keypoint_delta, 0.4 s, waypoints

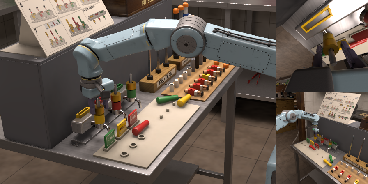R -170 630 1346, 0 100 1, 71 0 70, 46. Base. Camera 741, -2 39 92, 100 4 0

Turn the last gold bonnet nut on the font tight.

R517500494553500482445499521 B500500500
